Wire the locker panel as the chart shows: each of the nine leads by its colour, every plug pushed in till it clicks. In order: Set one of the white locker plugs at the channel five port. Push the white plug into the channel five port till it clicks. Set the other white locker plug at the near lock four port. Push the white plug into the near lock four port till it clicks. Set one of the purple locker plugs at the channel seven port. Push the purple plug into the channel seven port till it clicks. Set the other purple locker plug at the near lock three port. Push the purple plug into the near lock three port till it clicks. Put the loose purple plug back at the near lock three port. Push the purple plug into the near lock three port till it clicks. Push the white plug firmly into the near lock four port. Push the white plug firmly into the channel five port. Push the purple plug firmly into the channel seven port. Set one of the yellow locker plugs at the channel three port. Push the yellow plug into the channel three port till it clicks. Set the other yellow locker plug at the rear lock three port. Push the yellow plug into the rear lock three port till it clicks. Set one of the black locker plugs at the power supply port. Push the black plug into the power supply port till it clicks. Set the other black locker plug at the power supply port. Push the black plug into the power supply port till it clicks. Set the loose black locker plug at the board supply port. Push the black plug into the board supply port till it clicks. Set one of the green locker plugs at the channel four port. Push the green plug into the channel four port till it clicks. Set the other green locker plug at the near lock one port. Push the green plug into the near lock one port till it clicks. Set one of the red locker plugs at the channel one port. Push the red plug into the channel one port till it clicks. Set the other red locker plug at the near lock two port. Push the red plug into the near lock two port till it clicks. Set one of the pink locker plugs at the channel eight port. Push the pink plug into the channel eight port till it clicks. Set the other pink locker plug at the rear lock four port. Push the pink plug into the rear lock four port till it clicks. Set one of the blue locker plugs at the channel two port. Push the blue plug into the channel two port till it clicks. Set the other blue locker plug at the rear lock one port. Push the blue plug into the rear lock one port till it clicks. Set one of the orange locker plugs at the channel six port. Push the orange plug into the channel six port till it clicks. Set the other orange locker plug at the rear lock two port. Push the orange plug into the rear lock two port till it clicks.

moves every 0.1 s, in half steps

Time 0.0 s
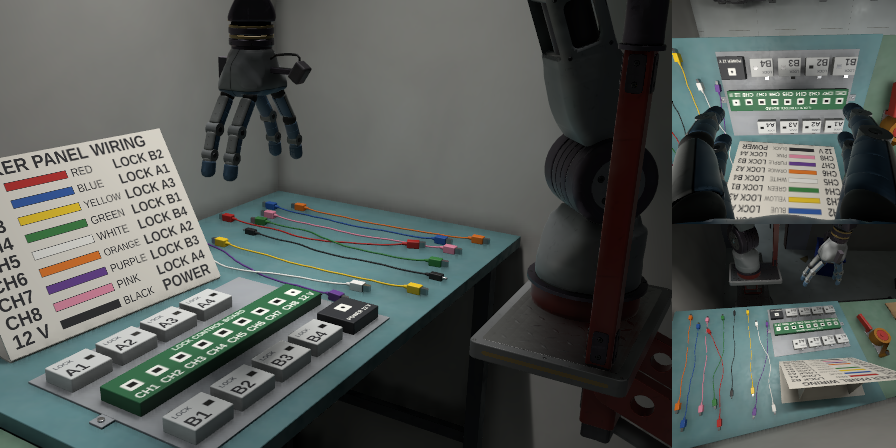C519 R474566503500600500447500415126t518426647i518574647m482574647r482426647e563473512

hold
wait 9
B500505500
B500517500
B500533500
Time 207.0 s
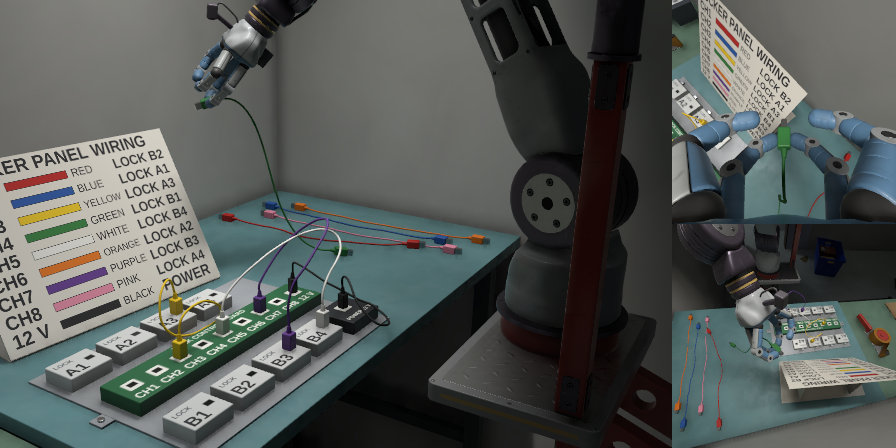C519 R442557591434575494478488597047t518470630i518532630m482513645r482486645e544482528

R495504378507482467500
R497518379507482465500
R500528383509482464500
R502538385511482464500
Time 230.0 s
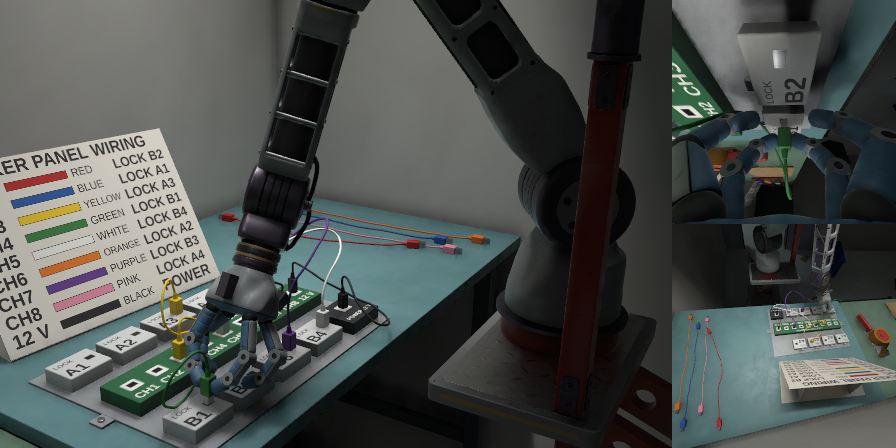C519 R465630462472586457584500446047t518469630i518532630m482514644r482487645e518488489

R500518500
R500518498
R500514498
hold
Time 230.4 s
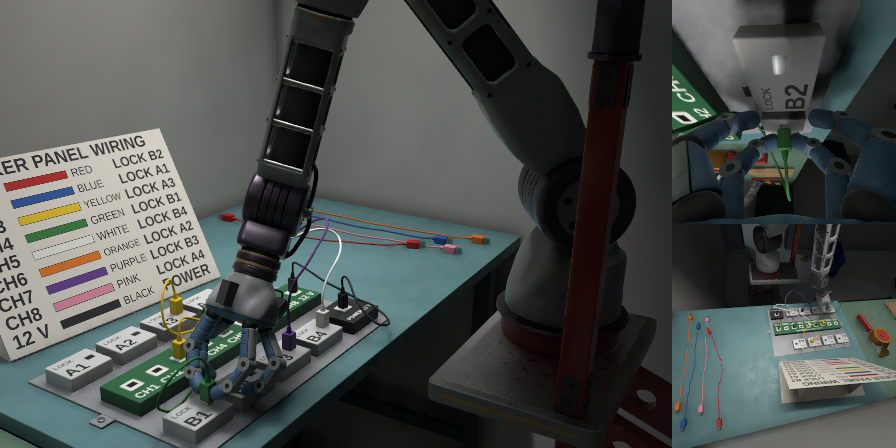C519 R465632462472586457584500446047t518469630i518532630m482513644r482487644e515490489

hold
Rm500506499r500493500
Rr500494499
R500506500m500506498
Rm500508500r500493500
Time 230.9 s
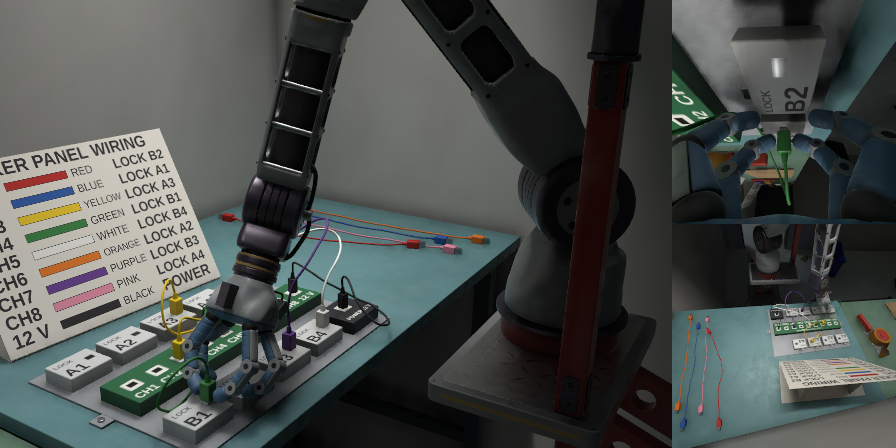C519 R465633462472586457584500446047t518470630i518532630m482518642r482482643e515490489

Rm500504502r500497502
Rm500501503r500499502
Rr500502501
Rr500502501
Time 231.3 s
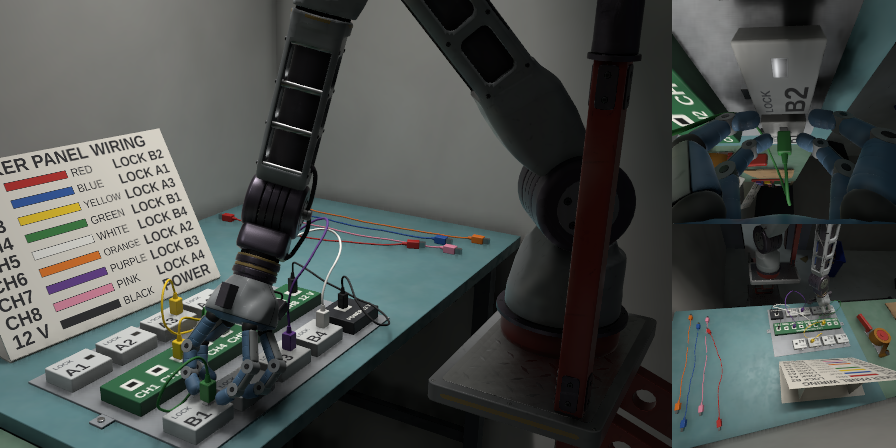C519 R465633462472586457584500446047t518469630i518532630m482522645r482479645e515490489

Rm500498501
Rm500499501r500501501
Rm500499501
Rm500499501r500500501
R500496500
R500472500
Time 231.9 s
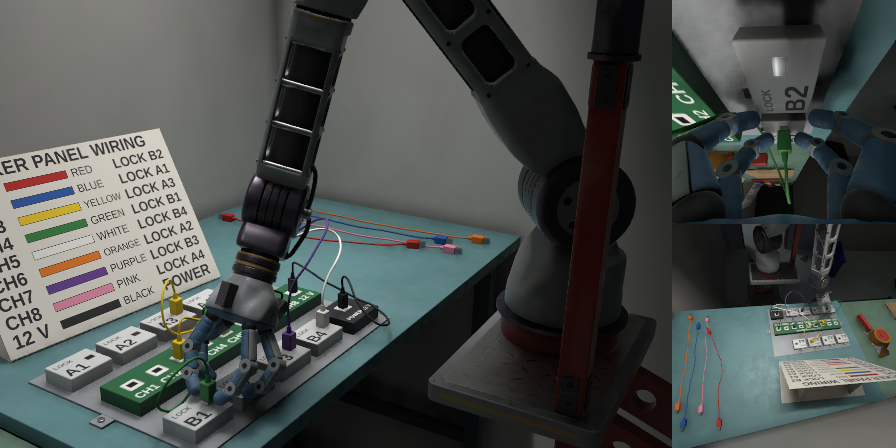C519 R465632462473586457584500446046t518470630i518532630m482520646r482480646e515490489

R500452500
R500464500
R500488500
hold
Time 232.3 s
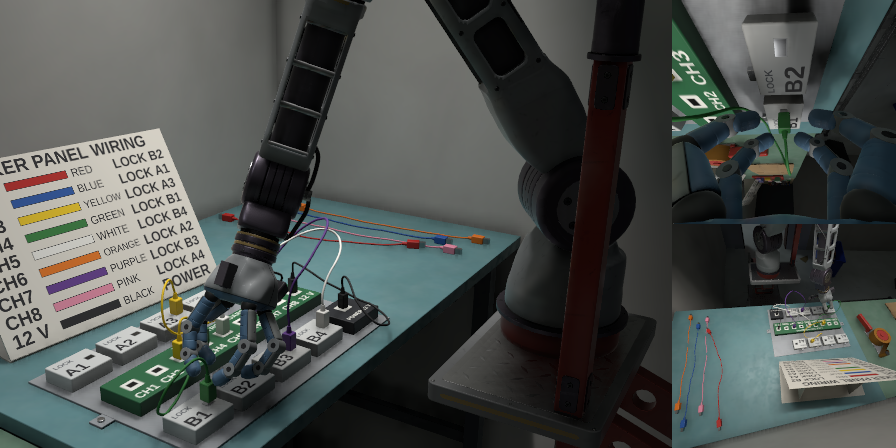C519 R465626462472586457584500446046t518470630i518532630m482519647r482480647e521485489

hold
Rm500493501r500508500
Rm500492500
Rm500492500r500508500
Rm500491498r500509499
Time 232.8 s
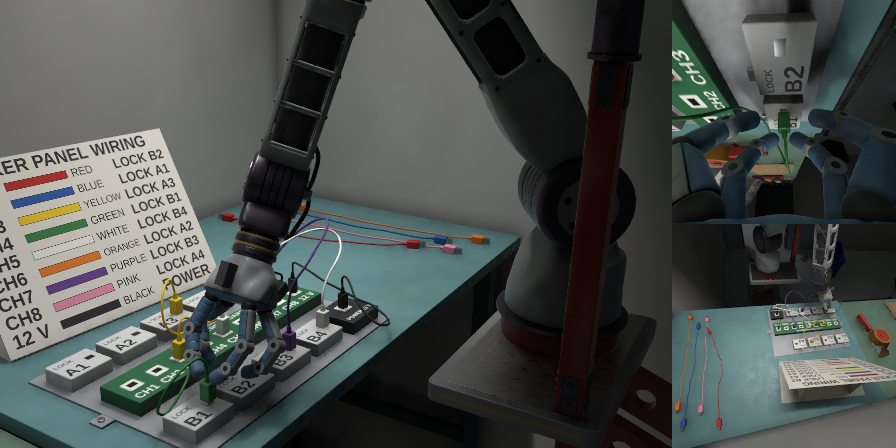C519 R465626462472586457584500446046t518470630i518532630m482513647r482487647e521485489

hold
hold
Rm500495499r500505499
Rm500492498r500508497
Rm500489497r500510496
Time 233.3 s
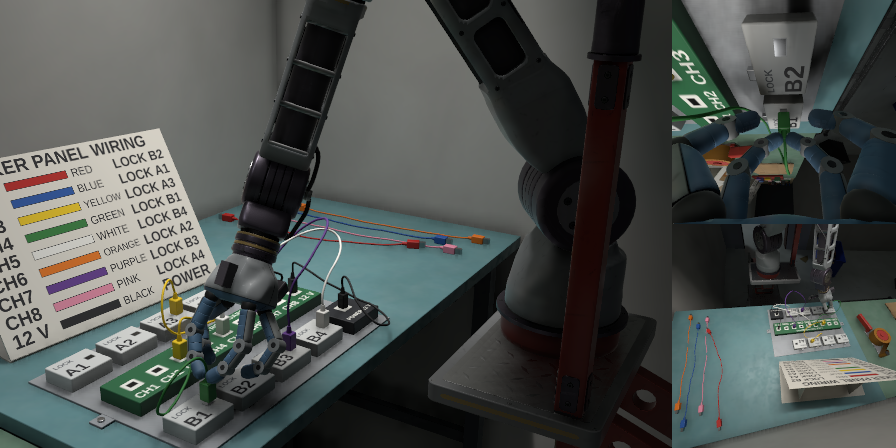C519 R465626462472586457584500446046t518470630i518532630m482509647r482491647e521485489

Rm500488495r500512494
Rm500487494r500513494
hold
R500502500
R500508498
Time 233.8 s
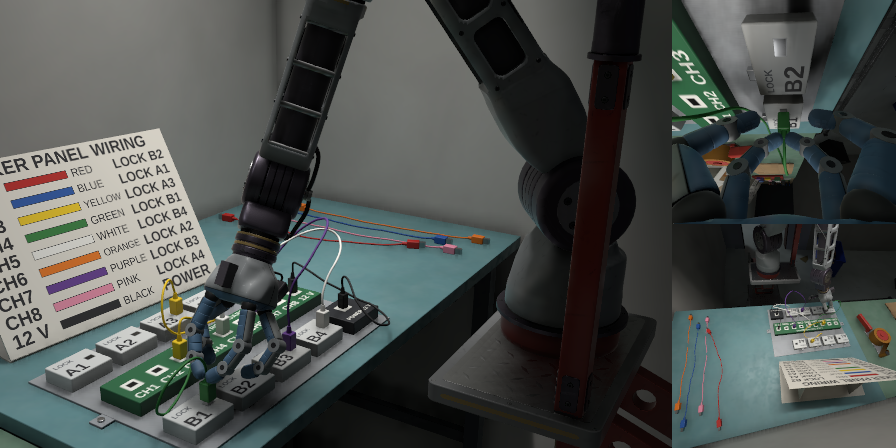C519 R465626462472586457584500446046t518470630i518532630m482508647r482491647e521485489

R498516498
R498520498m500497499r500504499
R500524498m500496498r500506498
R500518498m500494497r500508497
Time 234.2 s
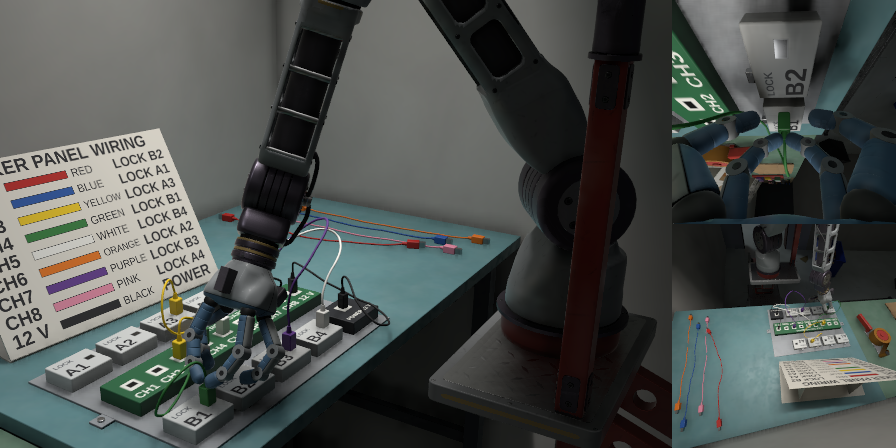C519 R465628462472586457584500446047t518469630i518532630m482509646r482491646e519487489

Rm500491497r500510497
R502508500m500491498
R502502502m500492500r500509498
R502502500
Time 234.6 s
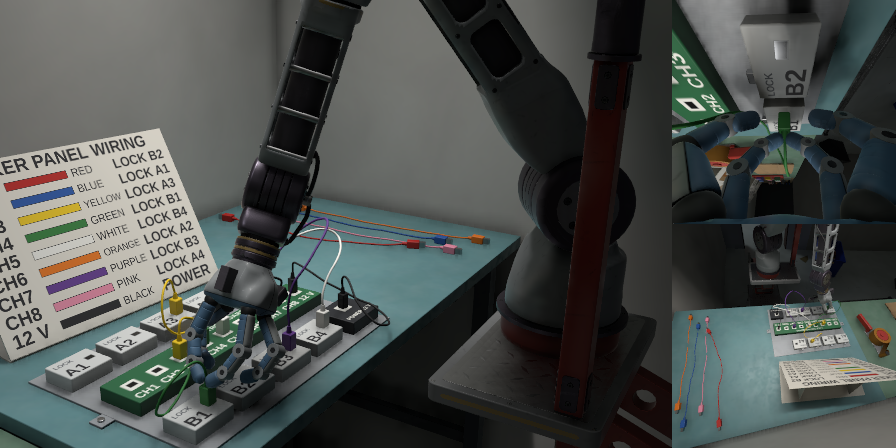C519 R465627462472586457584500446047t518469630i518532630m482509647r482491647e519487489

R502502500m500496499r500503499
Rm500494497r500505497
Rr500508496
Rm500506499r500494499
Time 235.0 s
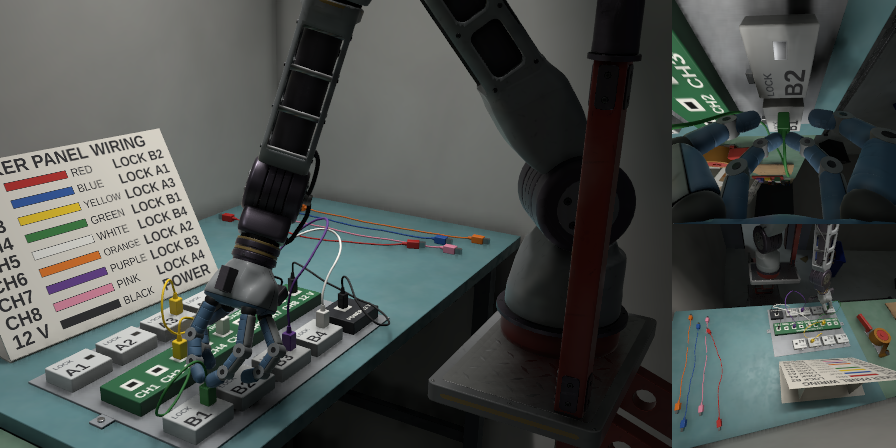C519 R465628462472586457584500446046t518470630i518532630m482508646r482491646e520486489

Rr500494499
Rm500506499r500494499
Rm500509501r500491501
hold
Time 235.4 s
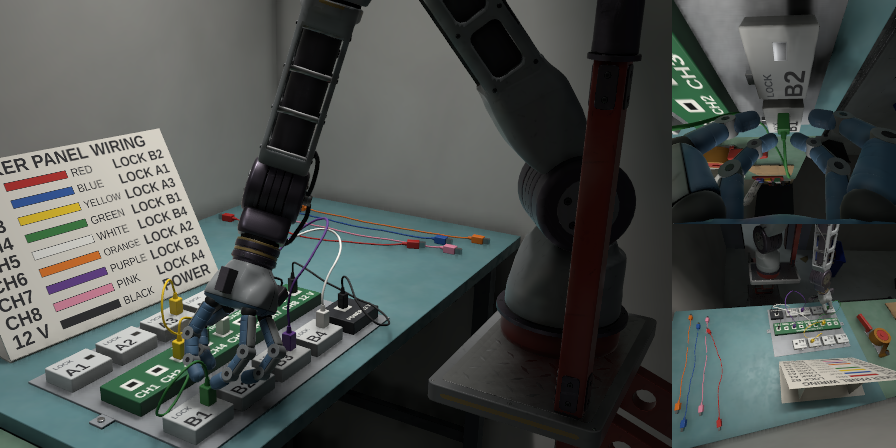C519 R465628462472586457584500446047t518469630i518532630m482516646r482483646e519487489

Rm500505501r500496501
hold
hold
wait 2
R505476505501502504500
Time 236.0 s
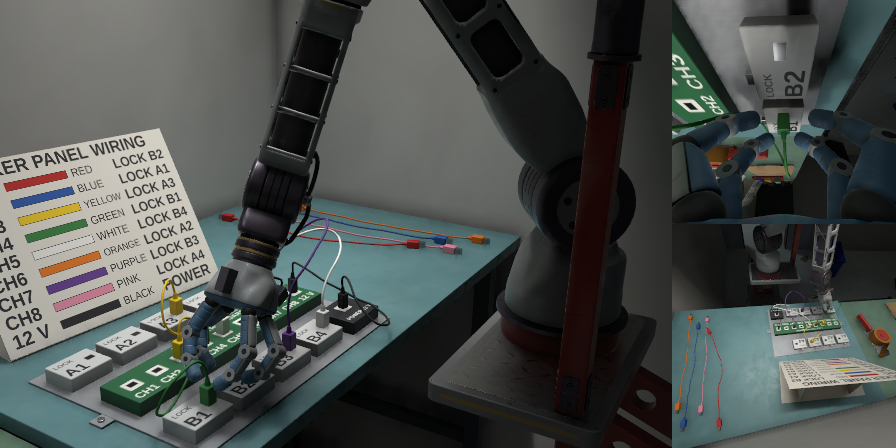C519 R465628462472586457584500446046t518470630i518532630m482520646r482480646e519487489

R510448515501504508500
R518416528500508514500
R524400539501508520500
R529392550506498527500
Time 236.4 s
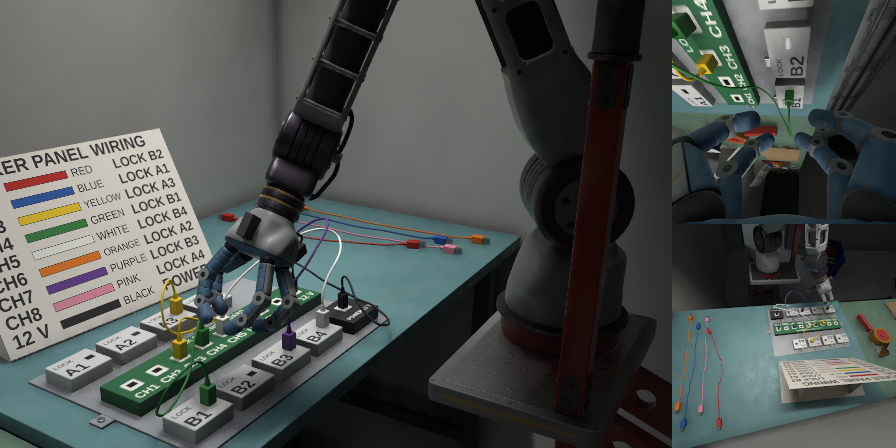C519 R469608469459582460581511442046t518470630i518532630m482520646r482480646e538476491

R529400561512486531500
R528408573523474535500
R530416583532462538500
R533428592540454539500
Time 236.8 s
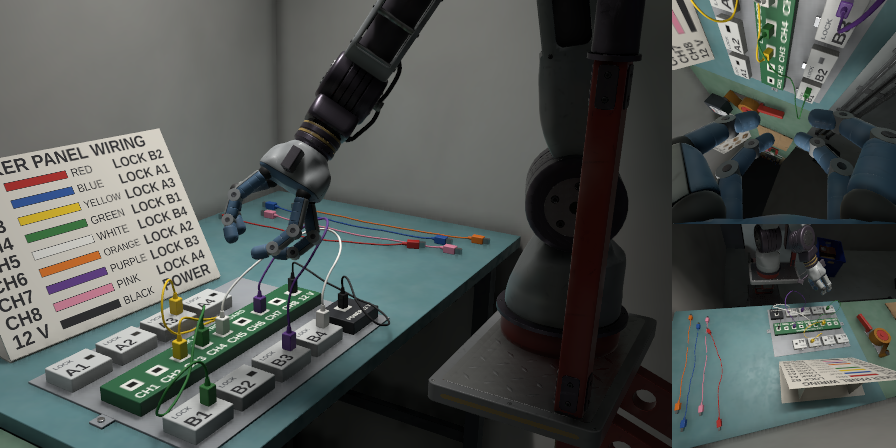C519 R475589486446576463584543466046t518470630i518532630m482520646r482480646e564469492

R534438598548450538500
R532450603553444533500
R533460604558438528500
R530472603560434524500
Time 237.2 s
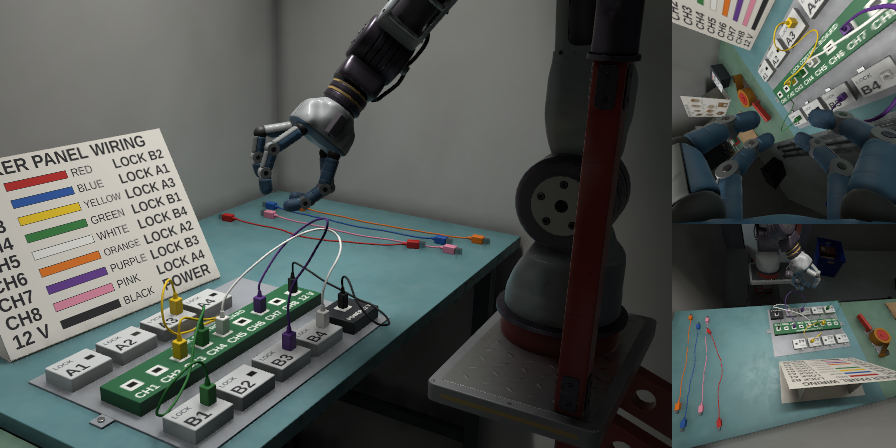C519 R482578508442576469572565524046t518470630i518532630m482520646r482480646e578467490

R530480597559430518500
R527488593556428512500
R526494587554424509500
R525500581549420505500
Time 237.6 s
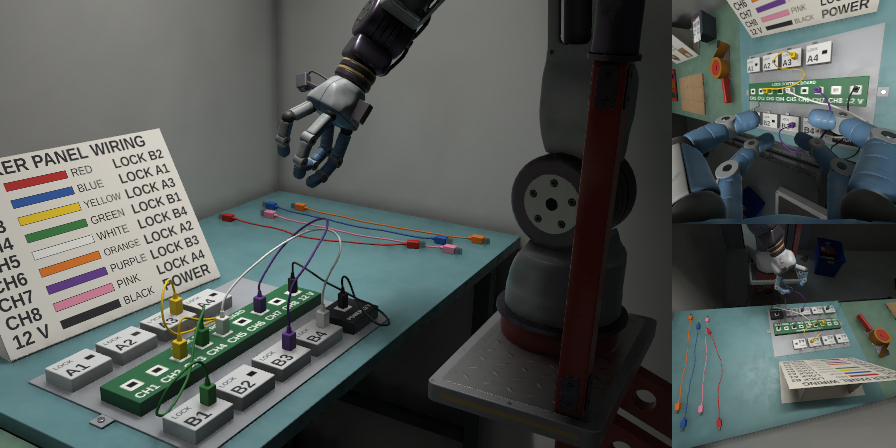C519 R488576525449581472542552574046t518470630i518532630m482520646r482480646e576467492

R525504575545418504500
R526508573540416500500
R528510571538414499500
R528512569534412497500
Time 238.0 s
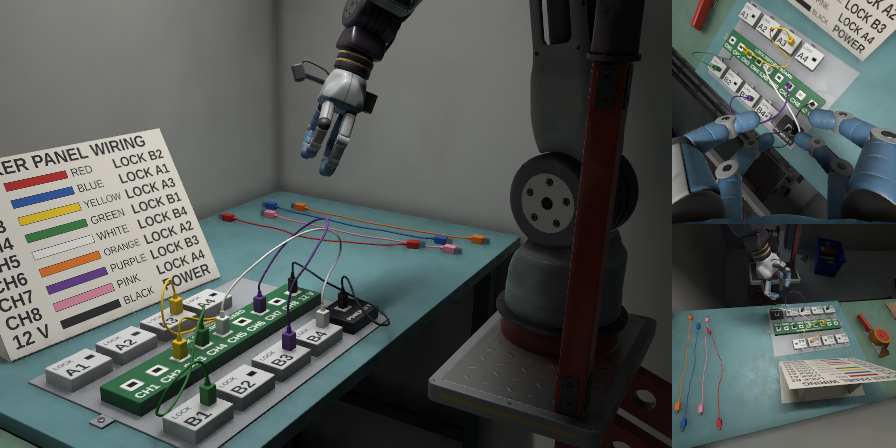C519 R495577541466589471485525596046t518470630i518532630m482520646r482480646e569469501

R530512569529412494500
R532516568523412491500
R536516570519410489500
R536518572514408488500
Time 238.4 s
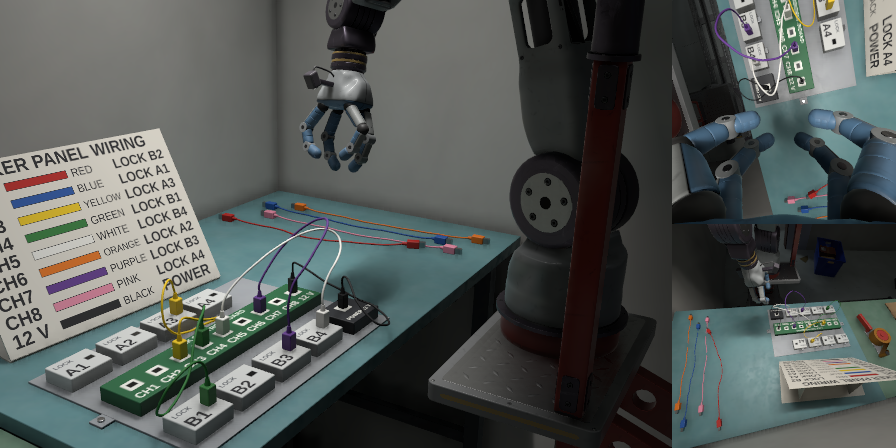C519 R504581558492596473423511562046t518470630i518532630m482520646r482480646e562471511

R537520574510408484500
R539522579503408481500
R540524581497410480500
R540526585491410477500
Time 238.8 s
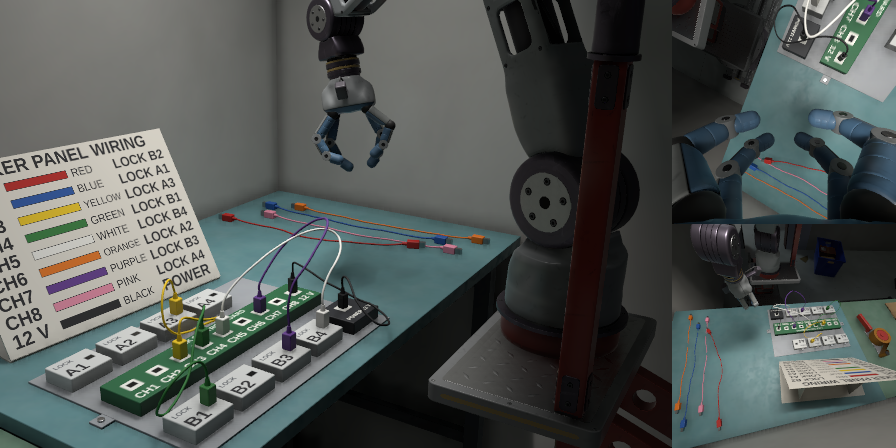C519 R514585575521595478402522500046t518470630i518532630m482520646r482480646e553477523

R543530589486410474500
R542536595480414472500
R540540597474418469500
R538550600467420466500
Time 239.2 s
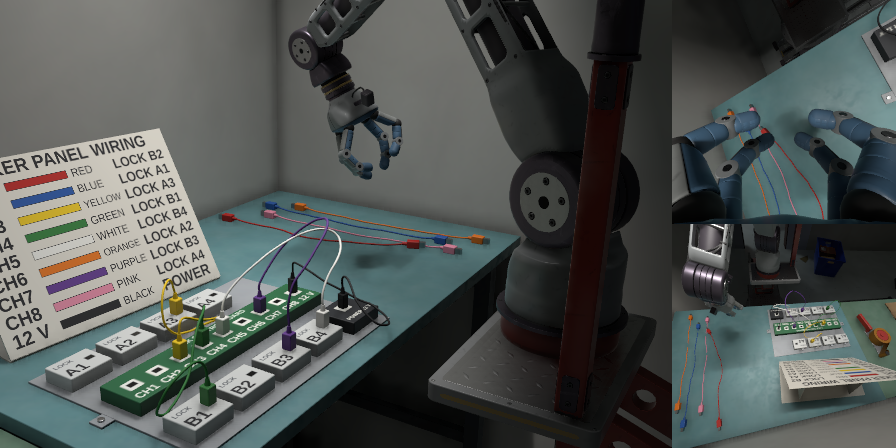C519 R524592596551585486428533439046t518470630i518532630m482520646r482480646e542488539

R536558598463426465500
R531572595459434463500
R528586585457440464500
R520602570455446464500
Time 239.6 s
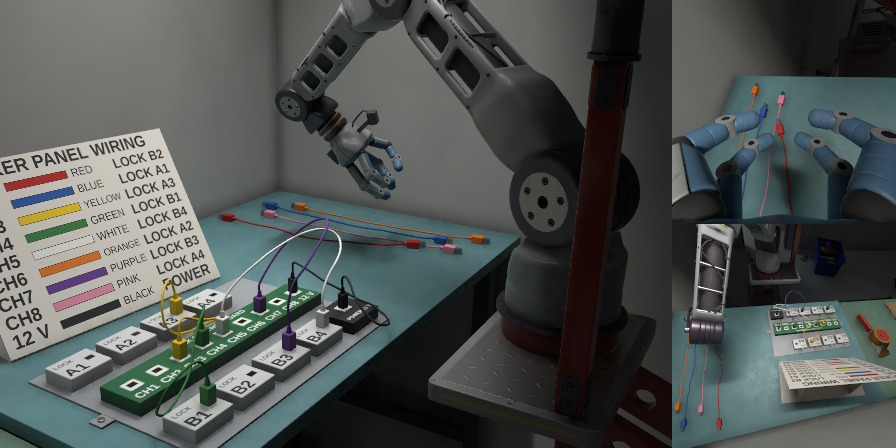C519 R532608616576564492474520405046t518470630i518532630m482520646r482480646e531509557

R511608553457454466500
R502596532466466474500
R500572514480480485500
R498540502491490493500
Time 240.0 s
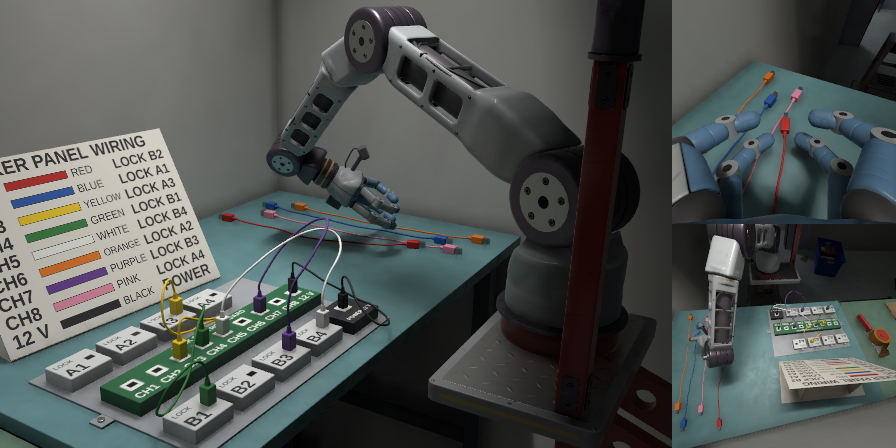C519 R533625622587550497496500400046t518470630i518532630m482520646r482480646e522531566

R498516500
hold
hold
hold
hold
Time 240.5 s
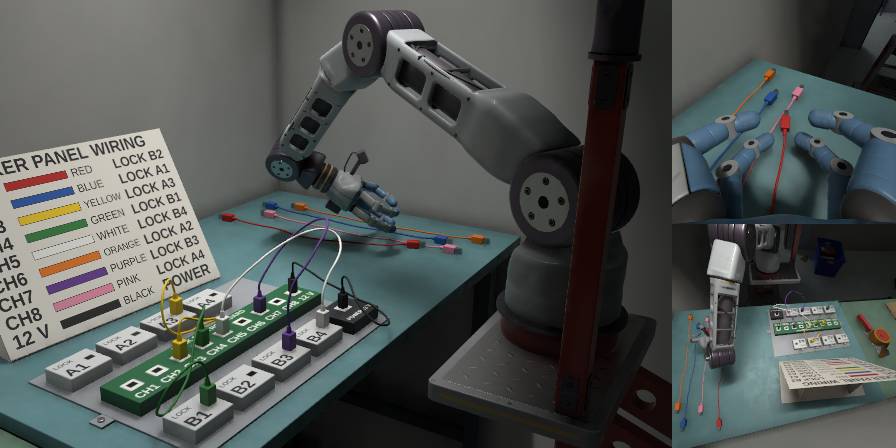C519 R533626622587550498497500400046t518470630i518532630m482520646r482480646e521533567

R512508498500506500500
R526518498500510500500
R540530500500512502500
R546536498500514502500
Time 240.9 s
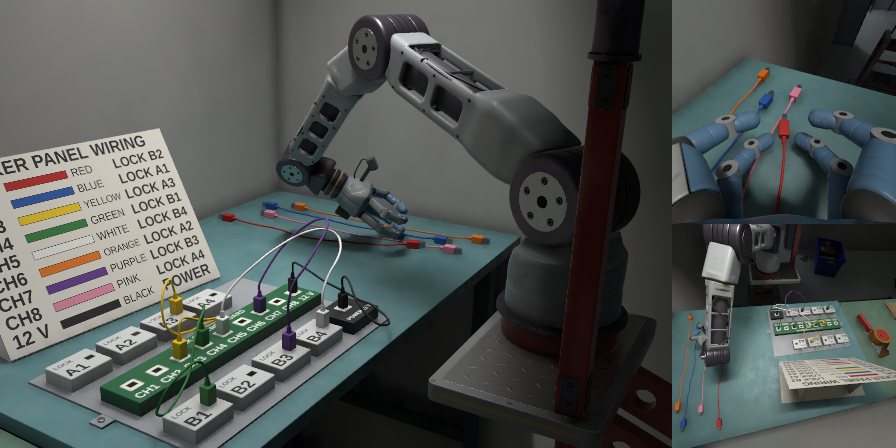C519 R539630622586550491490500401046t518470630i518532630m482520646r482480646e524534569

R540534496
R526528496
R512516498
hold
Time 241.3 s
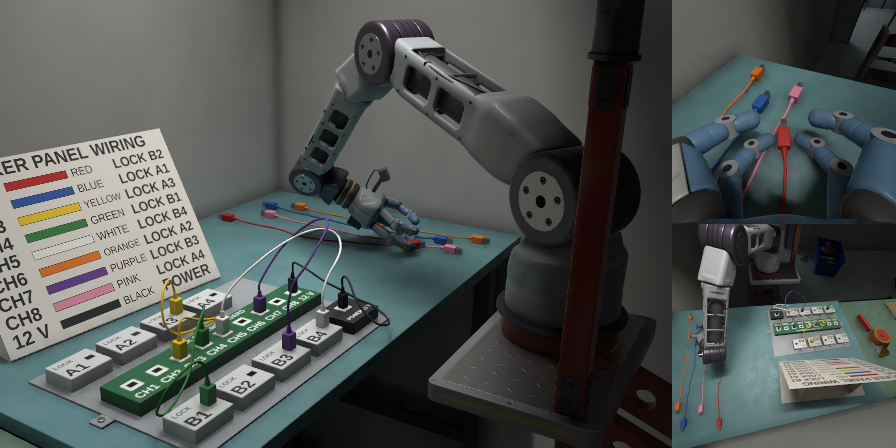C519 R544635621586550489487500401046t518470630i518532630m482520646r482481646e526537572

R500502500
hold
Rm500493501r500506501
Rm500486495r500514495
hold
Rm500486495r500514495
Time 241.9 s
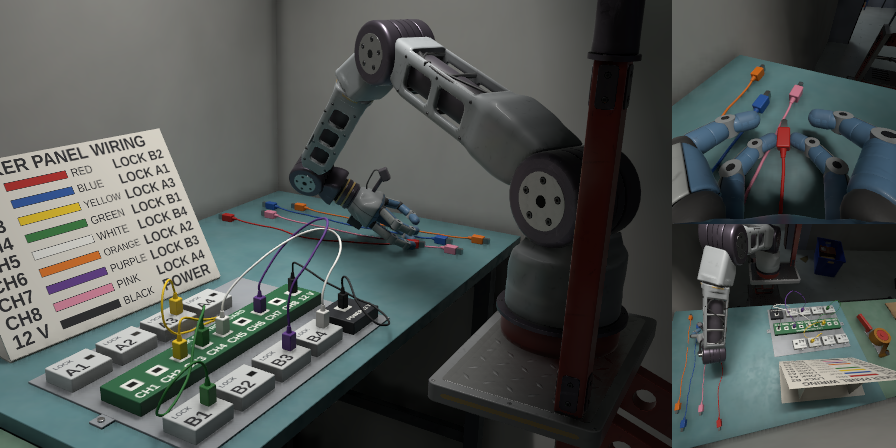C519 R544635622586550489487500401047t518469630i518532630m482513646r482485646e527537572

Rm500487494r500513494
hold
Rr500514494
hold
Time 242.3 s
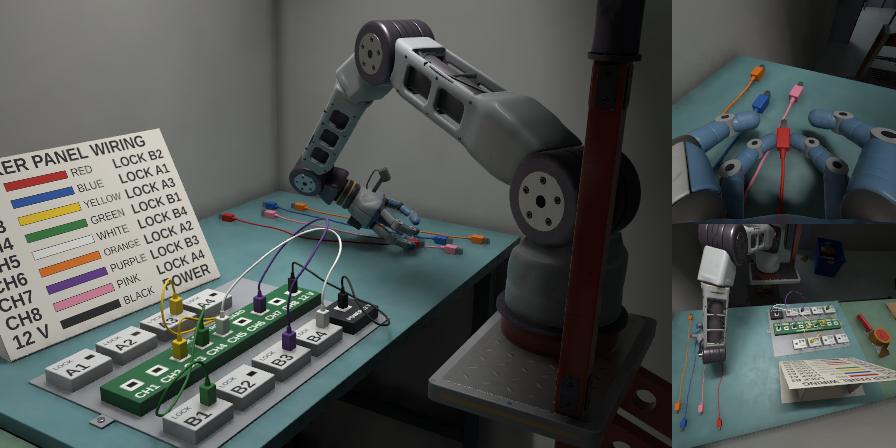C519 R544635622586550489487500401047t518469630i518532630m482512645r482485645e527537572

hold
hold
R495476493
R487448482500502500500
R472422459508508503500
